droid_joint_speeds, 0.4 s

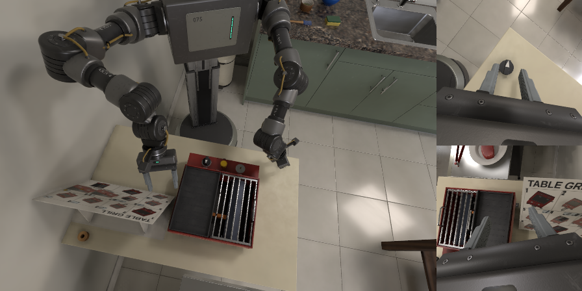R joints 115 36 -114 95 -65 -12 -26, 680 -312 335, 56 -8 -82, -14 -99 0, 70. L joints 87 -4 -134 48 -78 9 54, 621 229 81, 2 48 -88, 100 -3 0, 38. Torso joints 847. Base. Camera 902 -220 1027, -41 16 -90, 27 96 5

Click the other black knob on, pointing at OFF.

[0.00, 0.00, 0.00, 0.00, 0.00, 0.00, 0.00, 0.36, -0.19, -0.02, -0.08, -0.22, 0.12, -0.02, -0.07, 0.66, 0.000, 0.000, 0.000, 0.000]
